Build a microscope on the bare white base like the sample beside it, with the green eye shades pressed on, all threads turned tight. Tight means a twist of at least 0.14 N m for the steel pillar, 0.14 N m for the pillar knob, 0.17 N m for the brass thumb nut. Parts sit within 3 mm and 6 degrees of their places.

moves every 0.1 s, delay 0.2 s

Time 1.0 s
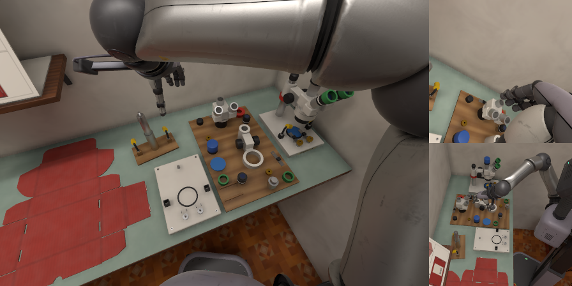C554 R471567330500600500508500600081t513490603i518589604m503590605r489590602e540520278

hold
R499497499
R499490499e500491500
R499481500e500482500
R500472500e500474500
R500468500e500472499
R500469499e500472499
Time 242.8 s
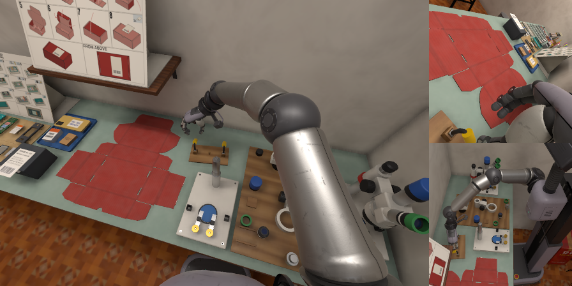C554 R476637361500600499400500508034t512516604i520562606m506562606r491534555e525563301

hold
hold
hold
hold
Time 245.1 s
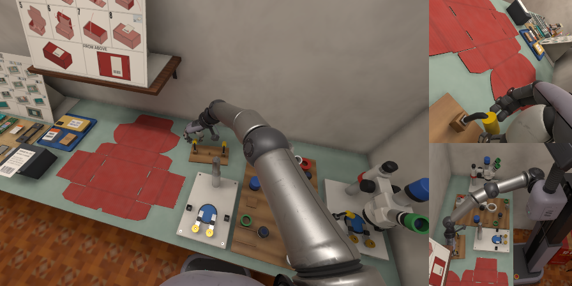C554 R475653363500600500401500511023t512521604i520556605m505556605r491534555e523578302

Rt500504500i500496500m500495500
Rt500504500i500496500m500495500
Rt500499500i500495500m500499500
Rt500502500i500499500m500499500
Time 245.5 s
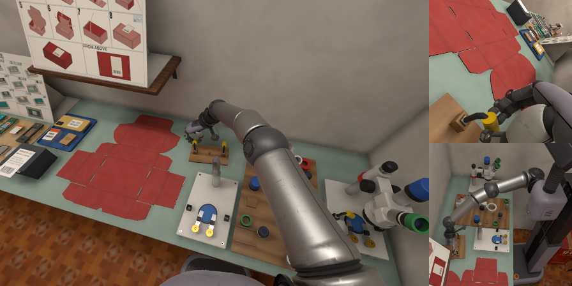C554 R475653363500600500401500511015t512524605i520551605m505551606r491534555e523578302

Rt501507498i499498499m500497498
Rt501510497m500496498r500500497
Ri499497498
Rt501509498i499496499m500495499
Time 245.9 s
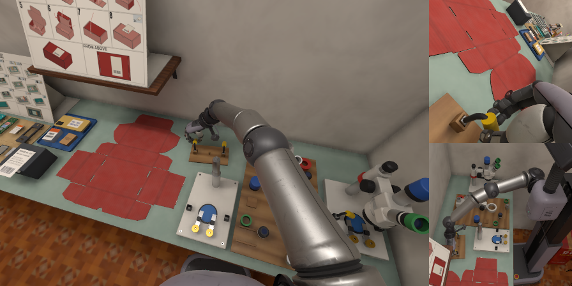C554 R475653363500600500401500511014t513524604i520551605m505551605r491534555e523578302

Rr500500498
Rr500500498
Rm499495498r500500498
hold
Rr500501498
R500496499
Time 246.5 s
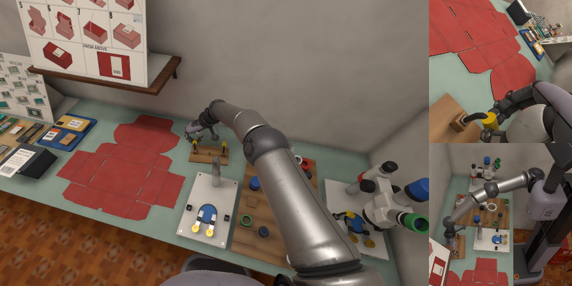C554 R475653363500600500401500511013t513525604i520551605m505550606r491534550e523578302

R500489499
R500487499
R500489499t500509498r500501499
hold
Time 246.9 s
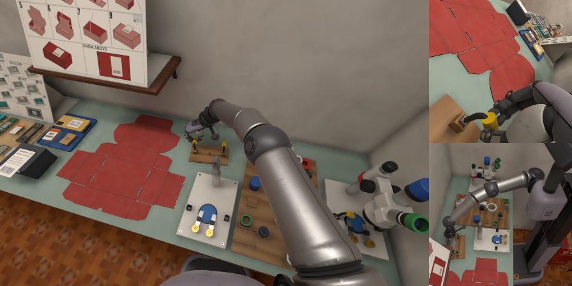C554 R475652363500600500401500511013t513525604i519551605m505550606r491535549e523576302

hold
hold
hold
R499488498500501500500
R499479496500504500500
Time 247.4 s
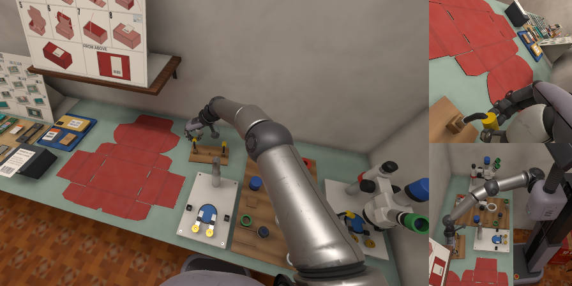C554 R475650363500600500401500511013t512525605i519551605m505550606r491536548e524574302

R500474489500510500500
R501478479500516500500
R501482470500521500500
R501485466500523500500
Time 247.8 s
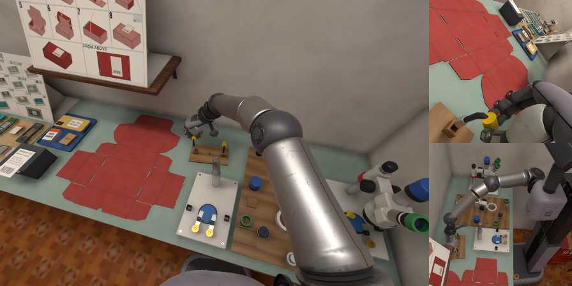C554 R475643361500600500402500521013t512525605i519551605m505550606r491536548e526561301

R501488463500524500500
R502490462499524499500
R502492462499525499500
R502492462499525499500
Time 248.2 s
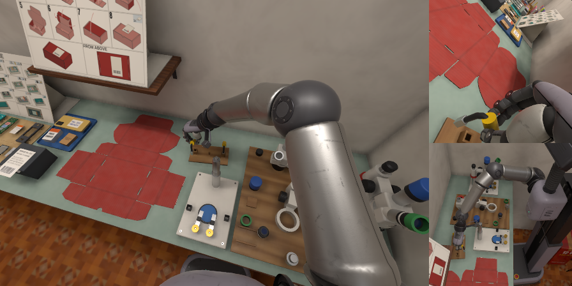C554 R476639349499600500412499547013t512525605i519551605m505550606r491536548e530545297

R502493462500525500500
R502493462500524500500e509481489
R502494462500524500500e508486491
R502494463500524499500e505488492
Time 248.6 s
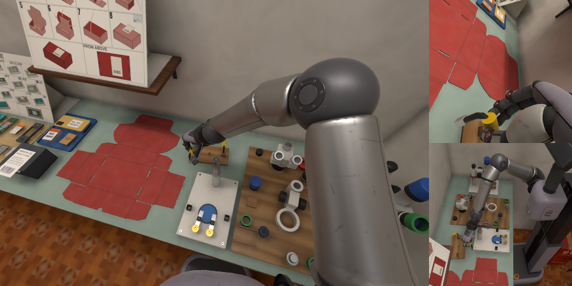C554 R477636337499600500429500571013t512525605i519551605m505550606r491536548e533536292

R502495463500524499500e500490493
R501496463500524499500e495491493
R501497463500525500500
R501498463500525500500
